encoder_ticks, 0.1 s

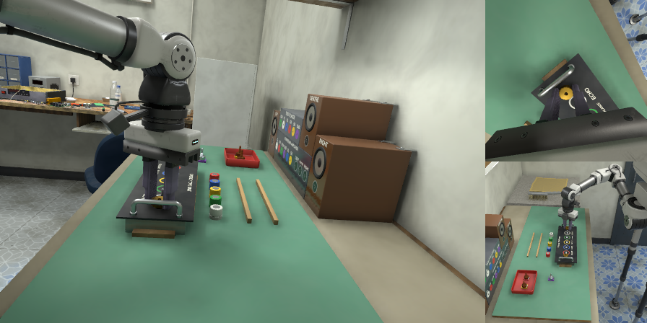R joints 88 112 -86 125 -69 81 161, 594 -149 63, -1 0 -100, -82 58 0, 24. Torso joints 571. Base. Camera 579 -616 272, 29 92 -27, 95 -27 12
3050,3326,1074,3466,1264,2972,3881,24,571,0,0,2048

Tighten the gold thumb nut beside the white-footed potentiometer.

3050,3327,1075,3468,1265,2972,3883,39,571,0,0,2048
